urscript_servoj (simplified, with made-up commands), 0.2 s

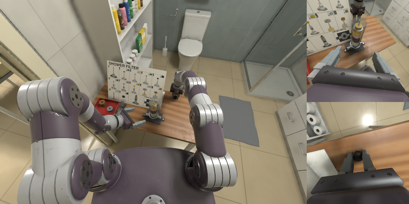R joints -2 73 14 44 -1 49 -160, 600 -176 19, 0 -1 -100, -31 -95 1, 29. L joints 12 -15 67 122 114 50 6, 337 89 194, 51 -61 -61, -77 -64 0, 94. Torso joints 733. Base. Head 0 56. Camera 14 0 816, 56 0 -83, 0 -100 0
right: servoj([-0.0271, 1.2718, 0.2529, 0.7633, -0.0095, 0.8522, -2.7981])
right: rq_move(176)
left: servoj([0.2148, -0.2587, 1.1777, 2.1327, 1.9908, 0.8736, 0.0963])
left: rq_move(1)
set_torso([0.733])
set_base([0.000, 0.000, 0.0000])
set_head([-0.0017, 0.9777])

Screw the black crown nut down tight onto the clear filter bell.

right: servoj([-0.0294, 1.1716, 0.2763, 0.8328, -0.0096, 0.8612, -2.7960])
right: rq_move(255)
left: servoj([0.2159, -0.2597, 1.1784, 2.1337, 1.9906, 0.8743, 0.0950])
set_head([-0.0007, 0.9762])
